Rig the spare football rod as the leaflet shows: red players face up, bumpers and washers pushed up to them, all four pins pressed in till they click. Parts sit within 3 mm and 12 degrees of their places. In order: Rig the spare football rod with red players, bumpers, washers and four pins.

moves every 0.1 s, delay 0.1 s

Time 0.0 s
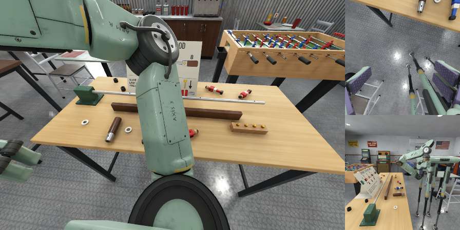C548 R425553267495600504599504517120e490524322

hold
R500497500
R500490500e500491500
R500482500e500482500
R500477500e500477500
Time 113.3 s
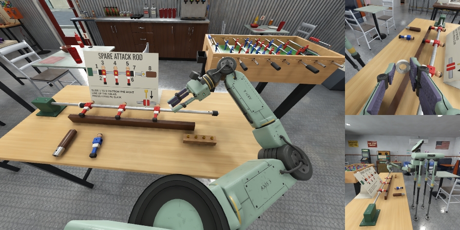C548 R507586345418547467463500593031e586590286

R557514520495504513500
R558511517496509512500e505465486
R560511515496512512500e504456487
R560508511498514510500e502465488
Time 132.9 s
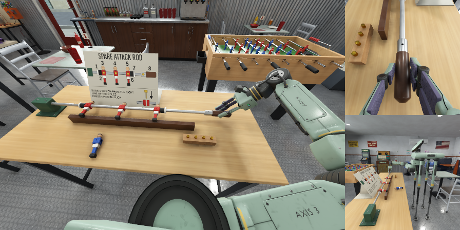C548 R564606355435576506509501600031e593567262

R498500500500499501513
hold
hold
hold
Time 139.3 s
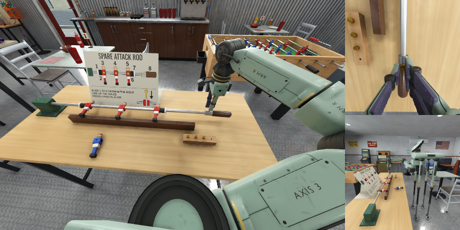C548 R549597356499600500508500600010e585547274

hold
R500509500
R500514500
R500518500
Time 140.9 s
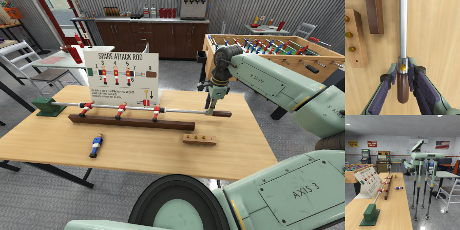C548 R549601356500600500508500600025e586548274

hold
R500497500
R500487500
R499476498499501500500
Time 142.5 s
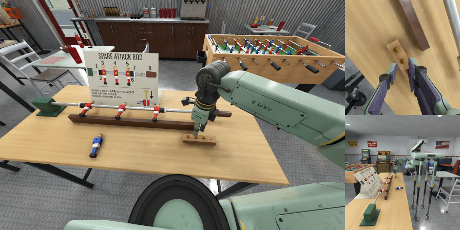C548 R529603324500600500556500583025e588547256

hold
hold
R501508500501500499500
R501515500
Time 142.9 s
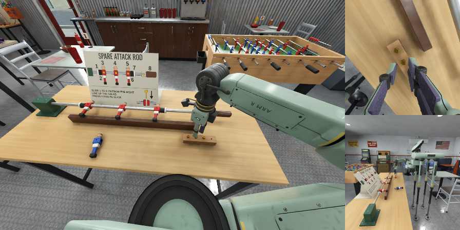C548 R529604324499600499557501582025e589548256

R501517500
R500515500
R500511500
R500507500
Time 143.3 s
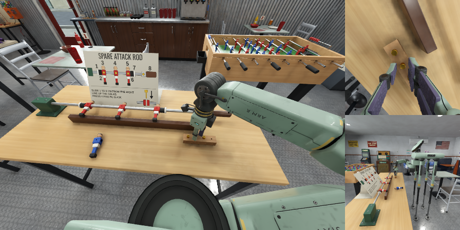C548 R529611324500600500557500582025e589550257

hold
hold
R500500500500500500475
hold
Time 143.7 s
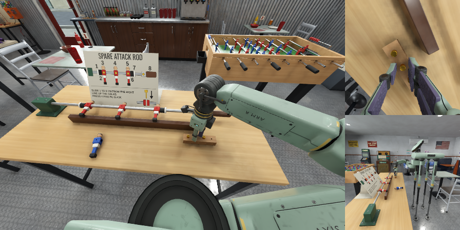C548 R529612324500600500557500582025e590551257

hold
hold
hold
hold
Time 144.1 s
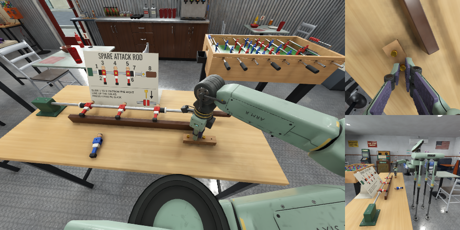C548 R529612324500600500557500582011e590551257

hold
hold
hold
hold
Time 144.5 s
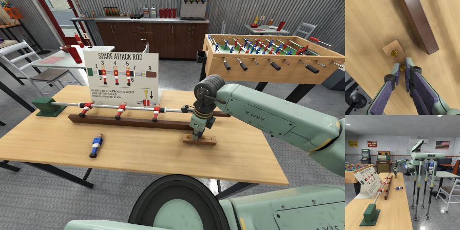C548 R529612324500600500557500582010e590551257

R500487500
R500475501
R496468503500496500500
R491468507500491500500
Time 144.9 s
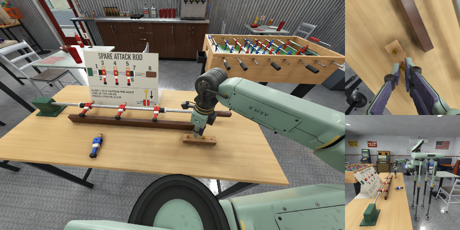C548 R529605324500600500557500582010e589549256

R480470516500485500500
R469472525500480500500
R461478531500477500500
R459482533500476500500
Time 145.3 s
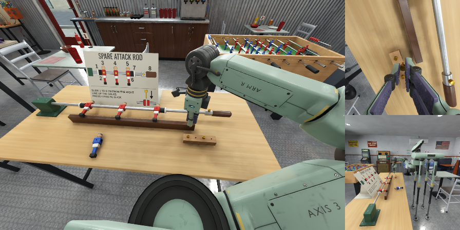C548 R519593332500600500536500593010e586544267

R458486534500476500500
R459489533501476500500
R458493534501476500500
R457496535501475501500
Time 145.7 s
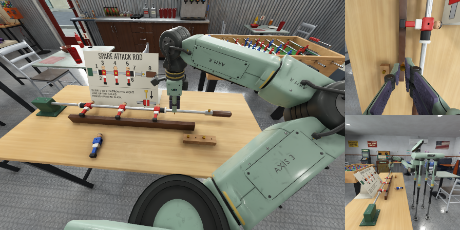C548 R502587346500600500501500600010e575541291

R458502534501475501500
R461508532501475501500
R471515524501480500500
R481519515501485500500
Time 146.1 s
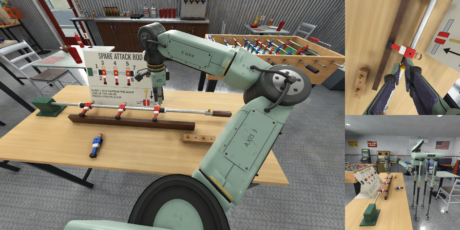C548 R485588359500600499466501594010e562543310

R492514507
R498505503501497501500
hold
R501500499500500500500
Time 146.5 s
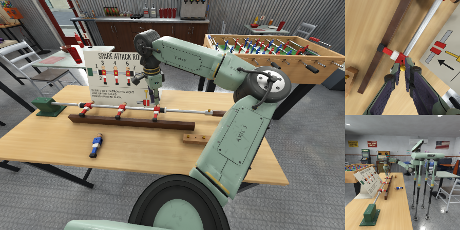C548 R482593362500600500457499590010e558546316

hold
R501505499
R501510499499500501500
R500513499
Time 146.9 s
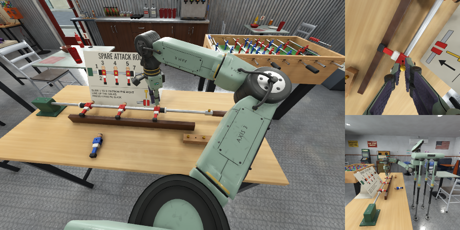C548 R482594362500600500457500590010e558546315

R500511500
R500507500
hold
hold
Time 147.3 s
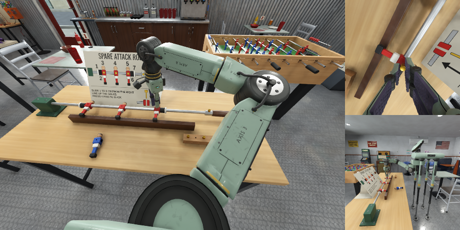C548 R482598362499600500457500590010e559549316

R500501500
R500502500
R500507500
R500512500
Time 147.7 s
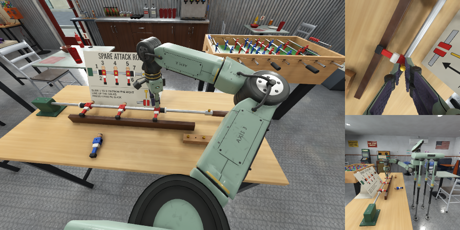C548 R482598362499600500457500590010e559549316

R500515500
R500517500
R500514500
hold
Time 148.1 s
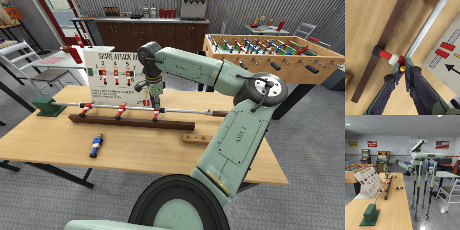C548 R482601362499600500457499590010e560551317

hold
R501506500
R501502500499500500515
R500501500
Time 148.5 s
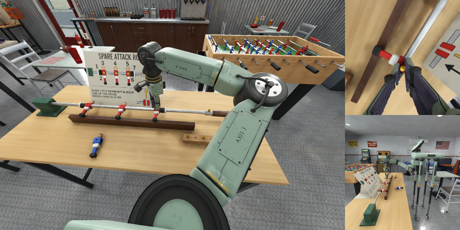C548 R482601362499600500457499590010e560550316

hold
R500499500
hold
hold
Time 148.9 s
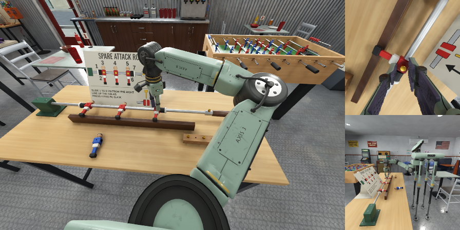C548 R482601362499600500457500590025e560551316

R500498500
R500487499500501500500
R502475498500502500500
R510472491500505500500
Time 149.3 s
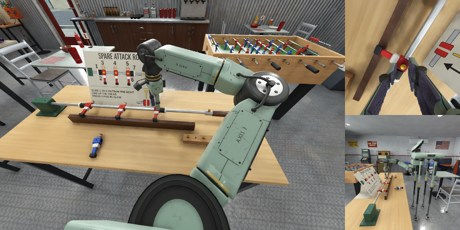C548 R482598361499600500458500591025e560550316

R519478482500508500500
R528486473499511500500
R535492466499513500500
R538499463499514499500
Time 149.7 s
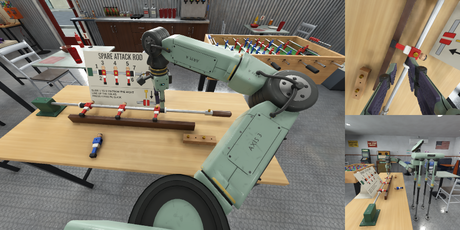C548 R491590353499600500470500595025e565545308

R539504462499514499500
R538509463499514499500e530502451
R537513464499514500500
R537519464499514500500
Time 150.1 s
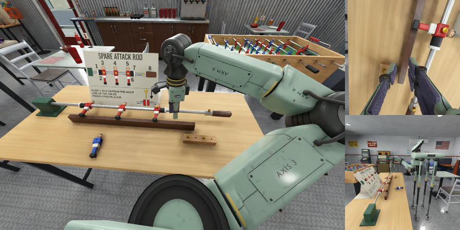C548 R507592338499600500489500599025e578545289

R533523467499512500500
R525526476499510499500
R516526484499508499500
R508517493
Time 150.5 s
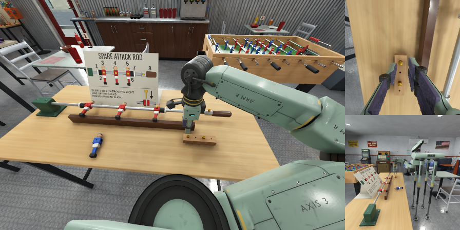C548 R519601326499600500506500600025e588551270

R502507498
R500500500
hold
hold
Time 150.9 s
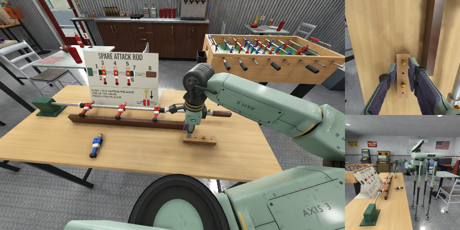C548 R520604325500600499508501600025e589553267

hold
R500508501
R501515501
R501517500
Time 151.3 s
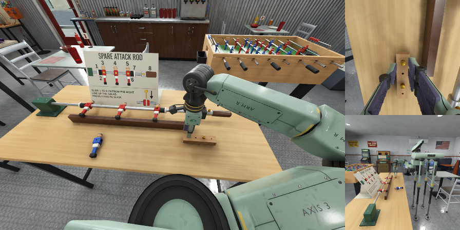C548 R520606325500600499508501600025e589553267

R500514500501501500500
R500510500
R500507500
hold
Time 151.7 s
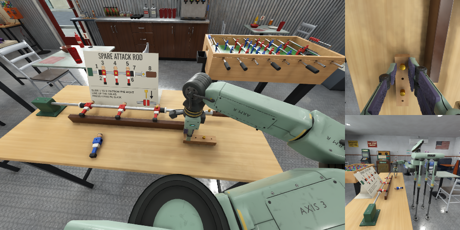C548 R520611325500600500509500600025e590556267

hold
hold
R500500500500500500475
hold
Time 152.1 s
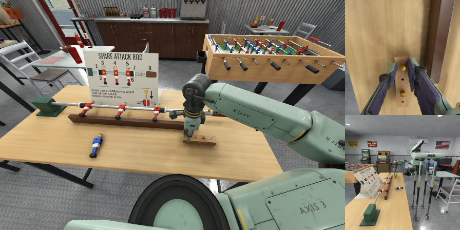C548 R520612325500600500509500600025e590556267

hold
hold
hold
hold
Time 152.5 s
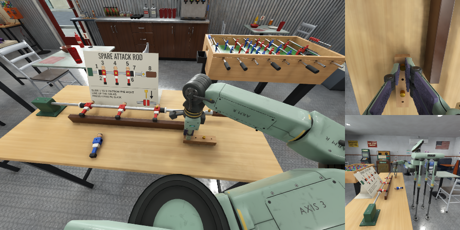C548 R520612325500600500509500600011e590556267

hold
hold
hold
hold
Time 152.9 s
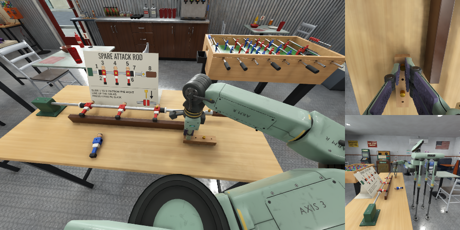C548 R520612325500600500509500600010e590556267

R500488500
R499476500500499500500
R496470502500497500500
R489472505500494500500
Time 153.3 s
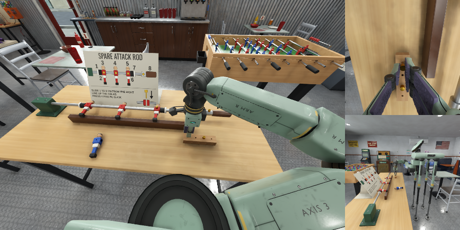C548 R520605325500600500508500600010e589554267

R476475512499490500500
R463477518499486500500
R456481521500484500500
R454485522501484500500
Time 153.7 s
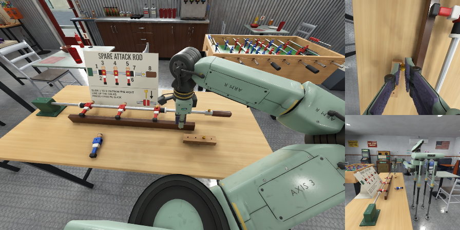C548 R508595330500600499492501600010e584548279

R454487522501484501500
R452489523500484501500
R452491523500485501500
R452493524501485500500
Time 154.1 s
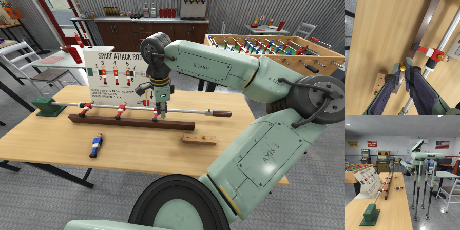C548 R489590340500600499469501595010e571543299

R452494524501484500500
R452495523501484501500
R451496523501485501500
R452498524501485500500
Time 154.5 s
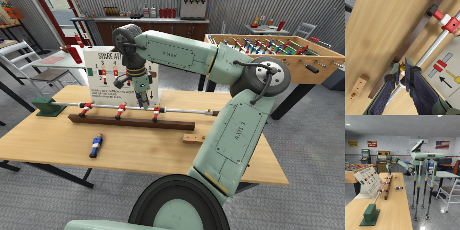C548 R468587349500600499449501586010e554541316

R452499524501484500500
R452502524501484501500
R452505524501483501500
R455509523501483501500
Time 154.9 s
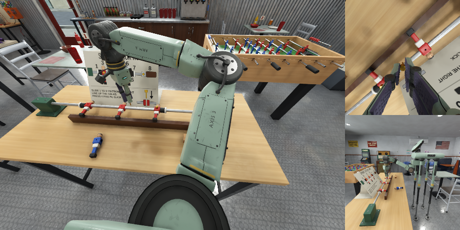C548 R448587359500600499431501572010e534542328

R465514518501486500500
R478517512501489500500
R489513506
hold
